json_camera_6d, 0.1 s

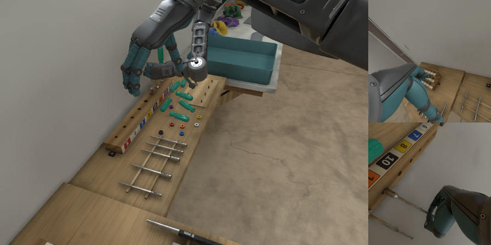R -148 -230 1031, -62 -41 67, -78 40 -48, 0, tips 18 37 106, 19 53 108, 7 45 63, -10 43 55. L -56 -94 487, 0 76 65, 79 -39 46, 96, tips 15 12 123, 21 -106 124, 4 -106 125, -13 -107 122. Base. Camera 667, 0 -76 -65
{"right": {"position": [-0.148, -0.230, 1.031], "rotation": [0.072, 0.820, 0.567, -0.784, 0.399, -0.476], "gripper": 0.000, "thumb": [0.018, 0.037, 0.106], "index": [0.019, 0.053, 0.108], "middle": [0.007, 0.045, 0.063], "ring": [-0.010, 0.043, 0.055]}, "left": {"position": [-0.056, -0.094, 0.487], "rotation": [-0.608, -0.517, 0.602, 0.794, -0.394, 0.463], "gripper": 0.096, "thumb": [0.015, 0.012, 0.123], "index": [0.021, -0.106, 0.124], "middle": [0.004, -0.106, 0.125], "ring": [-0.013, -0.107, 0.122]}, "base": [0.000, 0.000, 0.000]}

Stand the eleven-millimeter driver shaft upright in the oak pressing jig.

{"right": {"position": [-0.148, -0.226, 1.034], "rotation": [0.073, 0.820, 0.567, -0.784, 0.399, -0.476], "gripper": 0.000, "thumb": [0.017, 0.043, 0.103], "index": [0.021, 0.048, 0.104], "middle": [0.007, 0.045, 0.063], "ring": [-0.010, 0.043, 0.055]}, "left": {"position": [-0.056, -0.094, 0.487], "rotation": [-0.608, -0.518, 0.602, 0.794, -0.394, 0.463], "gripper": 0.096, "thumb": [0.015, 0.012, 0.123], "index": [0.021, -0.106, 0.124], "middle": [0.004, -0.106, 0.125], "ring": [-0.013, -0.107, 0.122]}, "base": [0.000, 0.000, 0.000]}
